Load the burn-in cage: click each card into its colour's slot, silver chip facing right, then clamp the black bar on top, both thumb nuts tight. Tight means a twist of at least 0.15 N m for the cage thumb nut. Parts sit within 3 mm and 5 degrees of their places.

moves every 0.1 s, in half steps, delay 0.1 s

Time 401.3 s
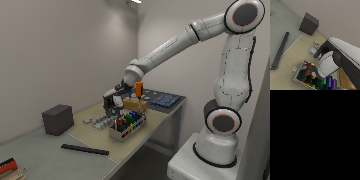C517 R471590427500600499418500557029t520530676i521601678m509561605r486558594l469556584e585477379

R507534504
Rt504503501
hold
R509528508t506503502
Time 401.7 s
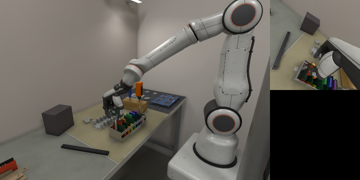C517 R471591426501600498418502557028t518532676i521601678m509561605r486558594l469556584e585478379

R509510508
R507486511t507502502
R501458524t506501501
R497440542t500499500
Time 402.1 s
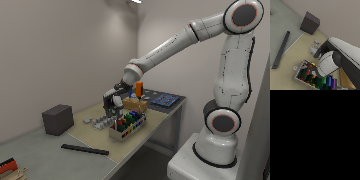C517 R472589428501600499418502558026t524534678i521601678m509561605r486558594l469556584e587478378

R491458565t497499499
R486488587t497498499
R484506598t498499499
R486506599
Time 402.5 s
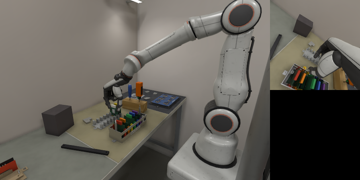C517 R469582443500600500418500558027t522533677i521601678m509561605r486558594l469556584e581478382

R486504599
R487506598
R487508595
R486510592
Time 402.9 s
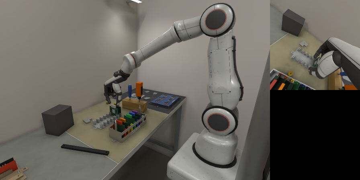C517 R466583464500600500418501558027t521533676i521601678m509561605r486558594l469556584e570480392

R488514571
R493514546
R498508522
R501500506
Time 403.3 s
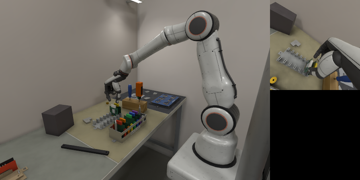C517 R464586479500600500418500558027t521533676i521601678m509561605r486558594l469556584e564483399

hold
hold
hold
hold
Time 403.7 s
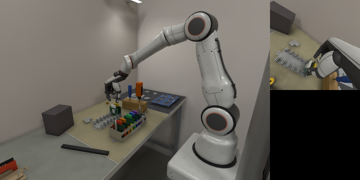C517 R464586479500600501419500558027t521533676i521601678m509561605r486558594l469556584e564483399

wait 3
R504510498
R504524498
R501528498
R501524498t500502500i500496500
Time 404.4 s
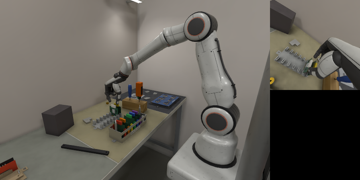C517 R464590479500600501418500558027t521533676i521601678m509561605r486558594l469556584e563483400

R503520497t500508500i500494500
R503516500t500510500i500494500
R503508500t500504500i500493499
Rt500499500i500497499
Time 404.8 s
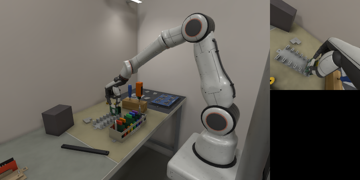C517 R464594479500600501418500558018t521540677i522596679m509561605r486558594l469556584e562484401

Rt500504499i500492498m500501499r500500499l501500499
Rt501511497i501488497m500500496r500500496l501501496
Rt502515496i502485496m500500495
Rm500500495r500500496l501501496
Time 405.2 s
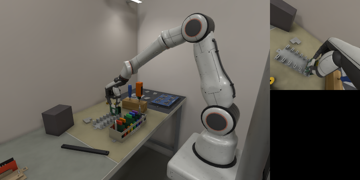C517 R464594478500600501419499558017t521540676i522594678m509562602r486558591l470557581e562484401

R501496498t501513497m500500496r500500496l501501497
R501478498m500500496r500501496l501501497
R500456500m500500496r500501496l500501497
R502434501t501514497m500500496r500501496l500501497
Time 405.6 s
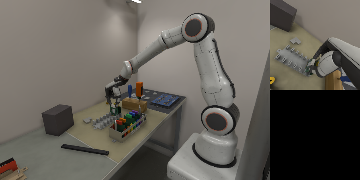C517 R464592478500600500419500558017t522540676i522594678m509562596r486558586l470558577e563483399

R503422500m500500496r500501496l500501497
R503414500m500501496r500501496l500501497
R503408500500502500500
R512420495500520503500m500502498r499502498
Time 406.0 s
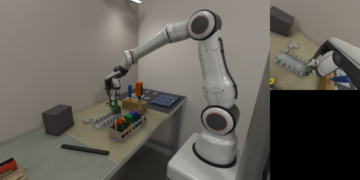C517 R464574479499600501419499558017t522540676i522594678m509562591r486559581l469559573e568481395

R523440488502538507500
R530470486501546508500
R529490487501546508500
R529502487502546507500
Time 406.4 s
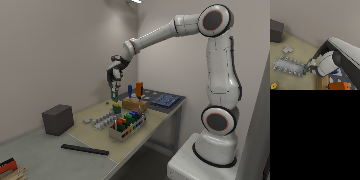C517 R468564476494600502438495578018t522540676i522594678m509564590r485560580l469560573e575479387

R530500486502548507500
R531500484501554508500
R531500484501556508500
R534502484501560508500
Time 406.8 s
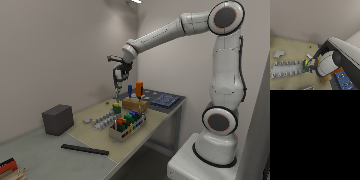C517 R474564473488599506472491596018t522540676i522594678m509564590r485560580l469560573e580478383

R541502482500570510500
R543502479497578513500
R543500479496580515500
R543502479494580513500
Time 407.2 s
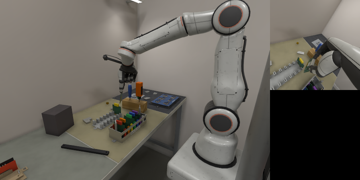C517 R482564470481597513525492596018t522540676i522594678m509564590r485560580l469560573e579478383

R541504479491580514500
R538504479489578514500
R538504482486576514500
R537502484484578513500
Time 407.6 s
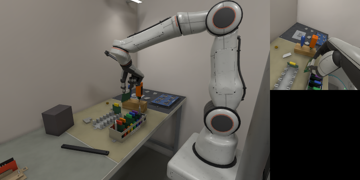C517 R490564466478596519576504565018t522540676i522594678m509564590r485560580l469560573e573479385

R534502484484578510500
R531502484482578506500
R530502486480580502500
R526502488477580499500
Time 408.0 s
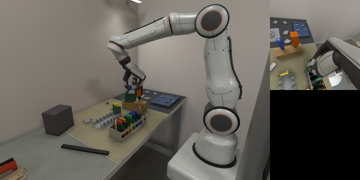C517 R498564462482596520598516511018t522540676i522594678m509564590r485560580l469560573e565481391

R523502491474578497500
R522510492474572497500
R519520495475564495500
R515538497479544493500
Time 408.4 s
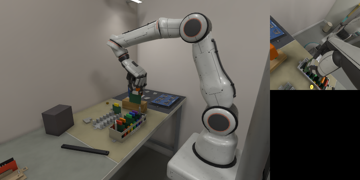C517 R503565460492599511588512455018t522540676i522594678m509564590r485560580l469560573e557486402

R506558499485518493500
R501562498491504492500
R502552501494500495500
R502530501497498497500
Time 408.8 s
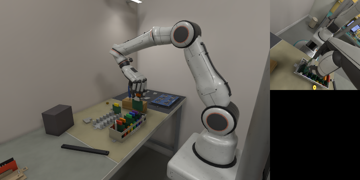C517 R504577459499600502581502442018t522540676i522594678m509564590r485560580l469560573e551490408

hold
hold
hold
hold
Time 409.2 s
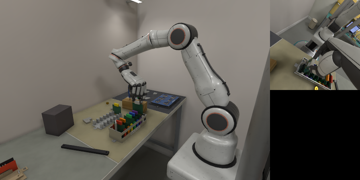C517 R504579459500600501582501442018t522540676i522594678m509564590r485560580l469560573e551491408

R501510498
R501520498502500501500
R501526498
R503528497
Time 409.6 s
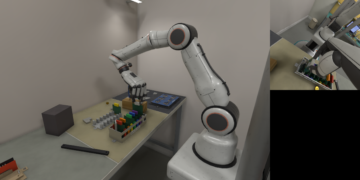C517 R504583459500600502582501442018t522540676i522594678m509564590r485560580l469560573e550491409

R504534498500500500500
R503540500
R503534500
R503524500t501511497i501490498
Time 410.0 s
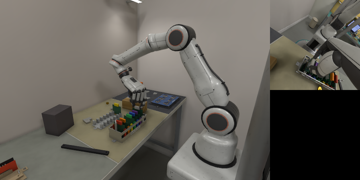C517 R504591459500600502582501442018t522540676i522594678m509564590r485560580l469560573e548492410

R503510500t500504499i500497499
Rt500499500i500501500
R501498498t500499500
Rt500498500i500501500
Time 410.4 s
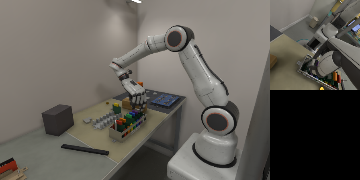C517 R504593459500600502582501442020t521538676i522596678m509564590r485560580l469560573e548493410

Rt500498500i500502500
Rt500496500i500504500
hold
Rt500496500i500501500m500498507r500499502l501497504
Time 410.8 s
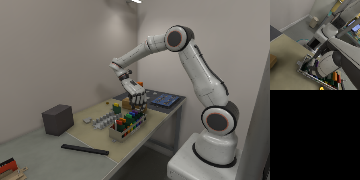C517 R504593459500600502582501442026t521535676i522599678m509564590r485560580l469560573e548493410

Rt500498500m500499508r500497509l500498504
R503496500m500500509r501499507l500498507
R504486498i500501500m500500508r500499504l501499504
R508476496m500498506r500500503
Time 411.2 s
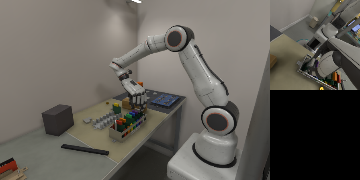C517 R504592459500600502582501442027t521533676i522600678m509562601r486558588l469557580e548492410

R519478487m500499505l501500502
R529486480r500500503l500500502
R532494480r500500503l500500502
R527500483r500500503l500500502
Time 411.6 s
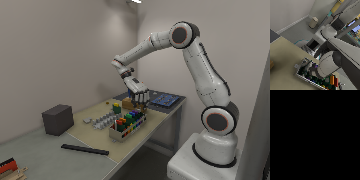C517 R509589456499600502582502442027t521533676i522601678m509561605r486558591l469556582e553489406

R516510490r500499502l501500502
R508516494r500499502
R504524498l501499501
R504534498
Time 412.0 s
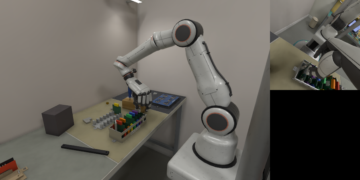C517 R511591455499600503582503442027t521533676i522601678m509561605r486557594l470556584e554488405

R504536498
hold
Rt501499502
Rt501498502
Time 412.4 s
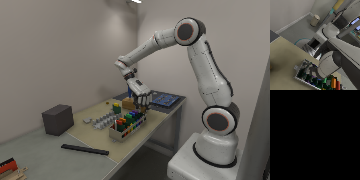C517 R511591455496600505581506442026t521534675i522601678m509561605r486557594l470555584e556487404

R504528498
R504510498t501497502
R503486497492498491500
R499456502498486493500t501497501
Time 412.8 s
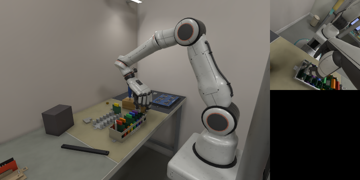C517 R511590454498600504582504443028t521532677i522601678m509561605r486557594l470555584e556487404

R491436505503470497500t501500500
R484454510510446500500t500501499
R477482515517424504500
R473492517520414504500
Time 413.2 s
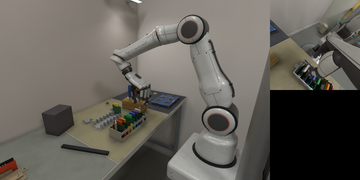C517 R507581457494599509597508478027t522533677i522601678m509561605r486557594l470555584e559484397

R472494518520412501500
R469496521520412498500
R466498526518410497500
R462500528518410494500
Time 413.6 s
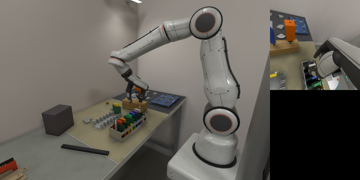C517 R500581462487598516589505545027t522533677i522601678m509561605r486557594l470555584e567480389

R460500529518412491500
R457502530516410490500
R457504530512410489500
R460504529509412489500
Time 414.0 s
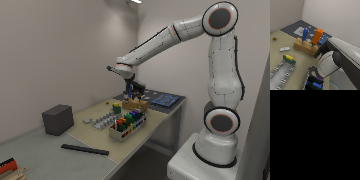C517 R490581469485598516542492590027t522533677i522601678m509561605r486557594l470555584e575479385

R462502528507412488500
R467500525505422491500
R471502520502434491500
R476500517499442492500
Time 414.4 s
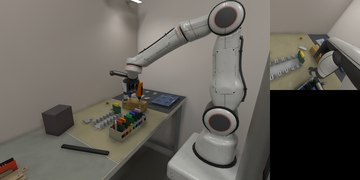C517 R483583474487599509484489598027t522533677i522601678m509561605r486557594l470555584e578478384

R479500516498450493500
R483498514500462497500
R485498511500466497500
R487498510499466494500
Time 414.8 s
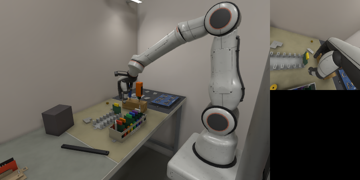C517 R479583477491600504453492588027t522533677i522601678m509561605r486557594l470555584e576479387

R488500511499468494500
R484500513498468496500
R481502513498468496500
R479502513499468494500
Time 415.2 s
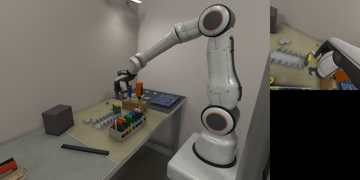C517 R475584479496600502433496574027t522533677i522601678m509561605r486557594l470555584e573480392

R480502515499468494500
R479504516498470496500
R473508520498480499500
R471512520
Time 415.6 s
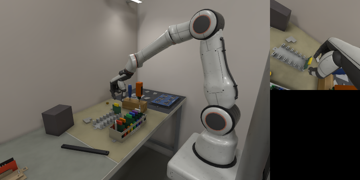C517 R470585483501600501419500558027t522533677i522601678m509561605r486557594l470555584e567482399

R484508510
R496500502
hold
hold
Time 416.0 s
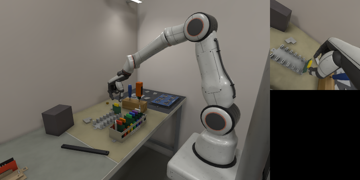C517 R468586485500600501419500558027t522533677i522601678m509561605r486557594l470555584e565483401

R503512500
R503524500
R503528500
R501522498t500503500i500498500
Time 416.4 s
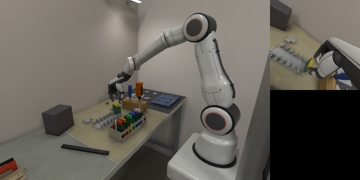C517 R468591485500600501419500558027t522533677i522601678m509561605r486557594l470555584e564484402

R501518498t500508500i500493500
R501516498t500501500i499500500
R503510500t500504499i500495499m500500499r500500498l500500499
Rt500501500i500498500m500501500r500500499l500500501
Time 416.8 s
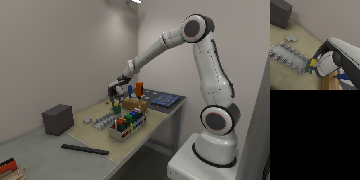C517 R468595485500600501419500558021t522537676i522597678m509561605r486557594l470555584e563484403

Rt500503500i500497500l500500501
R501498498t499500500i499500500
Rt500505499i501494499m500500498r500501498l501501498
Rt501511497i502489497m500499495r500500496l501501496
R501494498t501513497i502487497r500500496
R503476500t501514497i501487497m500500495r500500496l501501496
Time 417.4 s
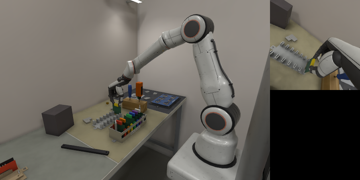C517 R468595485500600501419499558017t522540676i522594677m509561601r486557590l470556582e563484403

R503454500m500500495r500500496l501501496
R503434500m500500496r500501496
R501420498m500500496r500501496l500501497
R501408498m500500496r499501496l500501497
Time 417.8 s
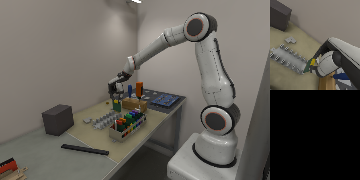C517 R468584485500600501419499558017t522540676i522594678m509561596r486558585l470557578e566482399

R502408494m500500496r499501496l500501497
R514428467m500501496l500501497
R526458436r500502498l500501497
R536480416m500502498
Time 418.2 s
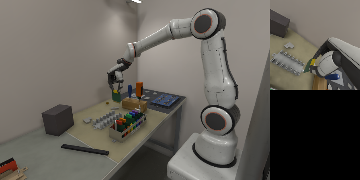C517 R470567480500600501419499558017t522540676i521594678m509562590r486558581l469559574e573479391

R538494410r500502499
R538500407
R538500407
R538500407
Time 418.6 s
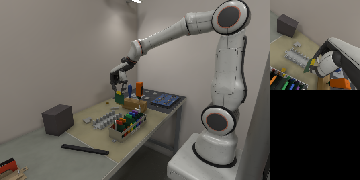C517 R477566460499600502419498558018t522540676i521594678m509564589r486561580l469559572e587478378

R539502405
R537504408
R534510414
R524532442
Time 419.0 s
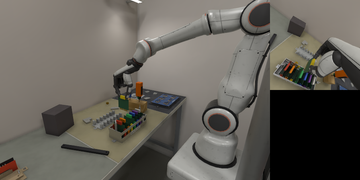C517 R485566440499600502419498558018t522540676i521594678m509564589r486561580l469559572e602480369

R513556472
R503560490
R500546497
R500526500
